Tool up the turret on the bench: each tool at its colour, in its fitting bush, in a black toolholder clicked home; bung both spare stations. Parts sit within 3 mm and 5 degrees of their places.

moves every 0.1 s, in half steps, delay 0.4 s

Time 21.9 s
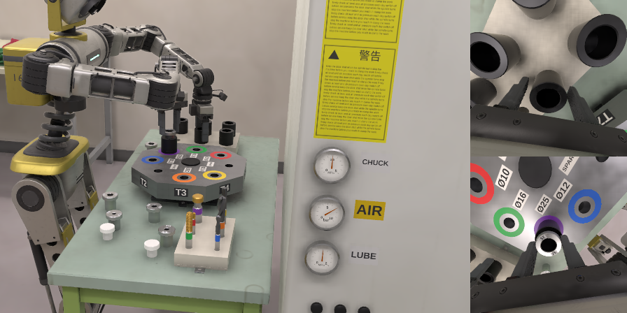C521 R454655701500600500425500434042e455601629 L477676754500600500534500406068e425596796

L500500500500500500460
L500500500500500500490
L500500500500500500490
L500500500500500500490
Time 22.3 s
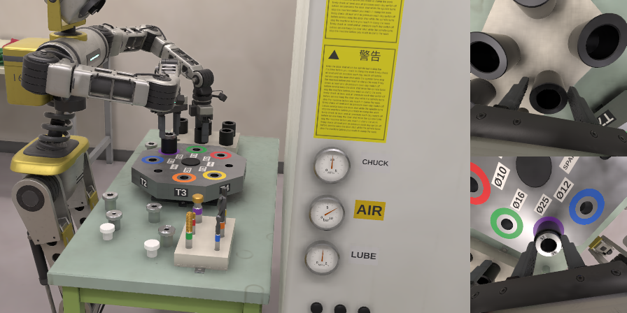C521 R454656701500600500425500434042e455601628 L477676754500600500534500406054e425596796

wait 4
R500504500500500500517 L500490500
R500502500 L500480500
R500500500 L503458500
R498492499 L501442498
R498476499 L501432498
R496464492 L500434497
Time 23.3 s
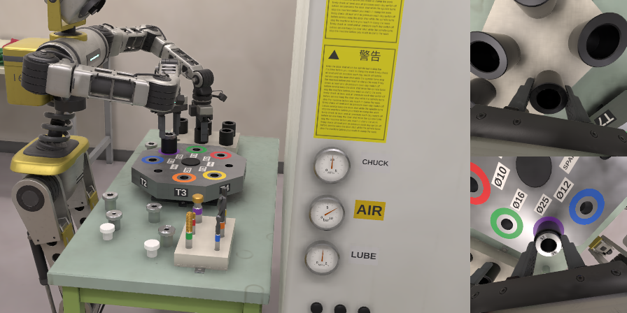C521 R454657701500600500425500434058e455602628 L477675754500600500534500406051e424596797

R483466466502500501500 L501440483
R467476436503498502500e504506434 L497448465
R456492414505496507500e499518408 L498454445
R449508406508494509500 L498460435
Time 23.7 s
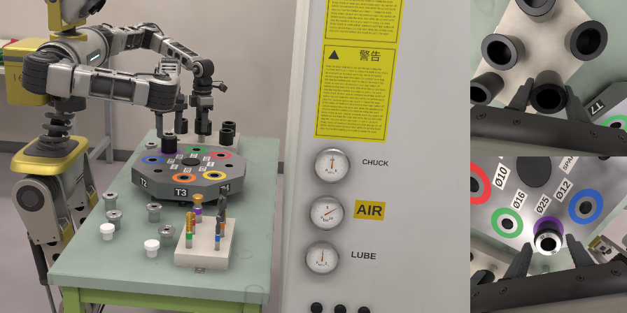C521 R454653701500600500425500434059e455599628 L477664754500600500534500406051e422593798

R446522404510492513500 L499468428
R444528403510492513500 L497474426
R446532404510492513500 L498478425
R448536405510492513500 L498482425
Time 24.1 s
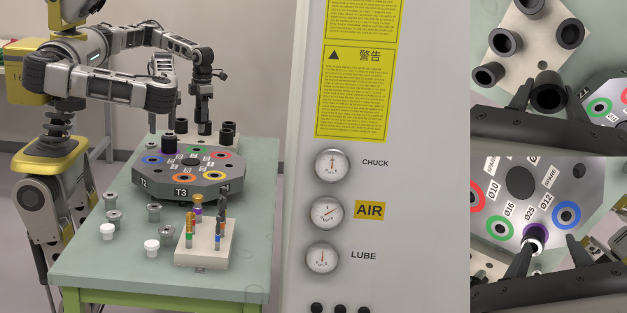C521 R447650687497600504426500433059e455602610 L477654746500600500534500406051e427592795

R449540406510492513500 L497488423e554494461
R449544409510492510500 L497492423
R451546410508492509500 L497498429
R453548414507494508500e402498408 L497504436
